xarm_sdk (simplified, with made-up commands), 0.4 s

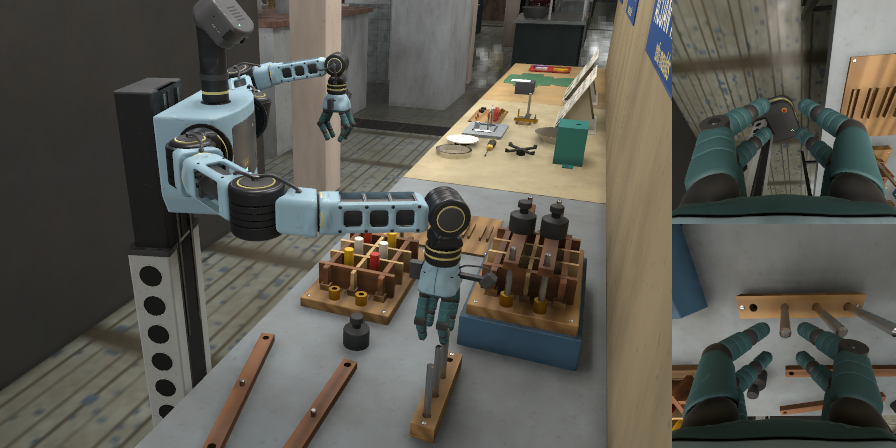R 559 -418 119, 0 0 -100, -28 -96 0, 28, tips 19 -22 131, 19 22 131, -19 22 131, -19 -22 131. L 272 497 217, 0 0 -100, 94 -35 0, 28, tips 18 22 131, 19 -22 131, -19 -22 131, -19 21 131. Base. Camera 488 -1312 693, -11 91 -39, 99 12 0
right.set_servo_cartesian([559.2, -418.0, 119.2, 179.9, 0.0, -16.1])
right.set_gripper_position(211)
right.move_thumb(18.6, -22.3, 131.3)
right.move_index(18.6, 21.7, 130.7)
right.move_middle(-18.6, 21.6, 130.9)
right.move_ring(-18.6, -21.7, 130.9)
left.set_servo_cartesian([272.0, 497.4, 217.1, -179.9, -0.2, 69.7])
left.set_gripper_position(214)
left.move_thumb(18.5, 22.1, 130.7)
left.move_index(18.6, -22.2, 131.1)
left.move_middle(-18.6, -22.1, 130.9)
left.move_ring(-18.6, 21.4, 130.7)
base.move(0.0, 0.0, 0.0)

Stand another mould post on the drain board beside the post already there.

right.set_servo_cartesian([559.0, -417.9, 115.9, 179.9, -0.1, -16.1])
right.set_gripper_position(161)
right.move_thumb(18.6, -16.3, 131.3)
right.move_index(18.6, 17.7, 130.7)
right.move_middle(-18.6, 16.6, 130.9)
right.move_ring(-18.6, -16.7, 130.9)
left.set_servo_cartesian([271.9, 497.3, 217.1, -179.9, -0.2, 69.7])
left.move_thumb(18.5, 22.5, 130.7)
left.move_index(18.6, -21.9, 131.0)
left.move_middle(-18.6, -21.9, 130.8)
left.move_ring(-18.6, 21.6, 130.9)
